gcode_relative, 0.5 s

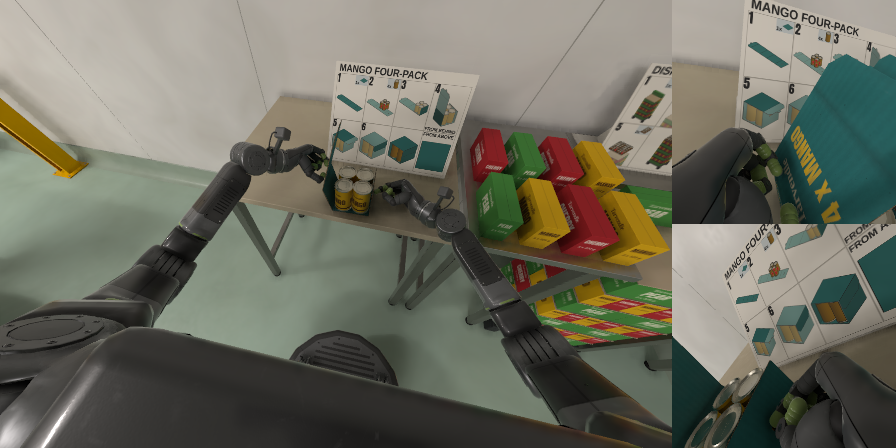R 556 -10 54, 1 98 -21, 100 -1 0, 0, tips 21 44 80, 18 41 121, 6 44 74, -10 40 66, -22 39 60. L 559 141 101, 3 -76 -65, -100 -4 0, 18, tips 17 -24 106, 17 -70 108, 6 -43 74, -10 -40 66, -22 -39 59. Base. Head 12 54. Camera 82 16 556, 55 12 -83, 20 -98 -1

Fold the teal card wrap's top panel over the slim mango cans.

T1 G91 G1 X0.1 Y-0.3 Z-0.1
T1 M100 (index) 0.3 -2.1 -0.9
T2 G91 G1 X-1.1 Y-46.3 Z-0.2 A14.7 B0.6 C-1.4 S17.3
